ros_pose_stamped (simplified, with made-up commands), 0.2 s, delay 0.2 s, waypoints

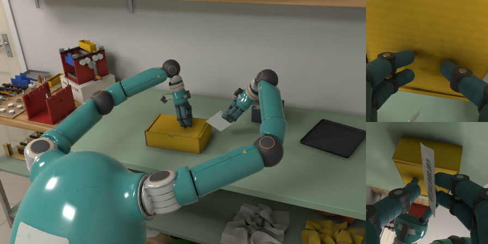R 600 -233 173, 11 66 -74, -96 -13 -26, 13, tips 0 -16 145, 12 15 147, -12 15 147. L 614 -52 94, -3 -28 -96, 98 18 -9, 27, tips 0 23 146, 12 -21 146, -12 -21 146. Base. Camera -698 -751 942, 76 42 -49, 45 -89 -7
right_pose: {position: {x: 0.6001, y: -0.2334, z: 0.1733}, orientation: {x: -0.734, y: 0.578, z: 0.171, w: 0.314}}
right_gripper: {position: 0.0134}
right_thumb: {thumb_x: 0.0000, thumb_y: -0.0157, thumb_z: 0.1452}
right_index: {index_x: 0.0115, index_y: 0.0151, index_z: 0.1469}
right_middle: {middle_x: -0.0115, middle_y: 0.0145, middle_z: 0.1470}
left_pose: {position: {x: 0.6141, y: -0.0524, z: 0.0941}, orientation: {x: 0.630, y: 0.764, z: -0.118, w: 0.075}}
left_gripper: {position: 0.0273}
left_thumb: {thumb_x: 0.0000, thumb_y: 0.0229, thumb_z: 0.1456}
left_index: {index_x: 0.0115, index_y: -0.0215, index_z: 0.1463}
left_middle: {middle_x: -0.0115, middle_y: -0.0213, middle_z: 0.1464}
base: {forward: 0.0000, left: 0.0000, turn_left: 0.000}

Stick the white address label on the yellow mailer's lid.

right_pose: {position: {x: 0.6019, y: -0.2370, z: 0.1733}, orientation: {x: -0.728, y: 0.589, z: 0.174, w: 0.304}}
right_gripper: {position: 0.0138}
right_thumb: {thumb_x: 0.0000, thumb_y: -0.0159, thumb_z: 0.1460}
right_index: {index_x: 0.0115, index_y: 0.0156, index_z: 0.1469}
right_middle: {middle_x: -0.0115, middle_y: 0.0153, middle_z: 0.1468}
left_pose: {position: {x: 0.6131, y: -0.0552, z: 0.0863}, orientation: {x: 0.632, y: 0.762, z: -0.124, w: 0.069}}
left_gripper: {position: 0.0336}
left_thumb: {thumb_x: 0.0000, thumb_y: 0.0282, thumb_z: 0.1476}
left_index: {index_x: 0.0115, index_y: -0.0217, index_z: 0.1463}
base: {forward: 0.0000, left: 0.0002, turn_left: 0.000}
